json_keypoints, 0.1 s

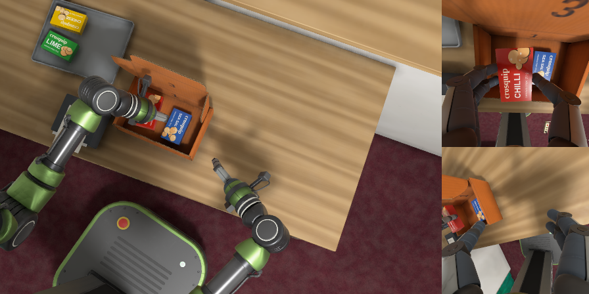R 457 -131 914, 28 38 -88, -12 -90 -42, 104, tips 0 -61 145, 12 60 147, -12 60 147. L 486 157 889, 20 4 -98, 19 -98 0, 52, tips 0 35 145, 12 -36 147, -12 -33 147. Base. Camera 326 -180 2309, 13 8 -99, 56 -83 0
{"right": {"points": [422.5, -176.6, 1019.9, 463.9, -75.7, 940.2, 449.4, -187.2, 888.0], "thumb": [0.0, -61.2, 145.4], "index": [11.5, 59.8, 146.7], "middle": [-11.5, 59.8, 146.5]}, "left": {"points": [461.4, 151.7, 1006.0, 492.5, 121.0, 888.5, 479.0, 192.2, 888.7], "thumb": [0.0, 35.0, 145.4], "index": [11.5, -35.7, 146.5], "middle": [-11.5, -33.3, 146.6]}, "base": [0.0, 0.0, 0.000]}

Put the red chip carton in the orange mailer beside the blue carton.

{"right": {"points": [422.4, -176.6, 1019.8, 463.9, -75.4, 940.4, 449.5, -187.5, 887.8], "thumb": [0.0, -61.3, 145.3], "index": [11.5, 59.4, 146.6], "middle": [-11.5, 59.4, 146.4]}, "left": {"points": [461.3, 152.7, 996.7, 491.3, 129.0, 879.4, 480.7, 185.5, 879.4], "thumb": [0.0, 30.8, 144.6], "index": [11.5, -30.0, 145.7], "middle": [-11.5, -30.6, 145.9]}, "base": [0.0, -0.1, 0.000]}
